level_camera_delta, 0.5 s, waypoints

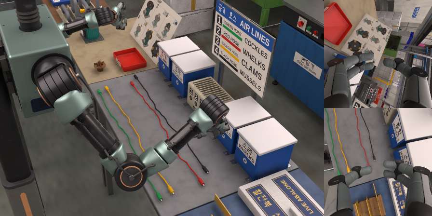R 175 951 1056, 6 87 49, 96 -19 22, 22, tips 0 -20 129, 12 18 130, -12 18 130. L -181 855 1812, 30 40 87, 6 -91 40, 18, tips 0 19 128, 12 -16 129, -12 -16 129. Base. Camera 1202, 0 62 78, 100 0 0

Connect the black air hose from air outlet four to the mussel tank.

R519524515484500493501t500500499i500501500m500501500 L509474511480472461504t500501502i500497501m500497501 B500500500
